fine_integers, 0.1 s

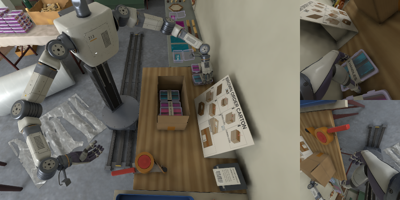R 504 -395 972, 1 100 -2, 12 -2 -99, 70, tips 15 4 124, 21 89 125, 4 89 125, -12 90 122, -27 89 109. L 622 499 843, 5 11 -99, -74 67 4, 96, tips 15 12 123, 21 -104 125, 4 -106 125, -12 -107 122, -28 -104 102. Base. Camera 884 -353 1719, -41 39 -82, 73 68 -5
50422,-39461,97169,-15873,-912,-996,7025,1519,376,12442,2134,8911,12534,391,8889,12549,-1237,8983,12159,-2710,8920,10913,62167,49936,84270,-12369,27861,1306,9600,1513,1194,12309,2119,-10387,12486,377,-10619,12524,-1228,-10735,12198,-2762,-10394,10243,0,0,0

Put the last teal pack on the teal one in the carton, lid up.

50420,-39465,97174,-15869,-913,-999,7006,1523,359,12441,2132,8908,12535,396,8886,12548,-1235,8999,12159,-2765,9171,10795,62170,49940,83570,-12359,27836,1328,9600,1515,1235,12322,2121,-10577,12456,383,-10640,12520,-1221,-10731,12202,-2776,-10502,10213,0,19,-2
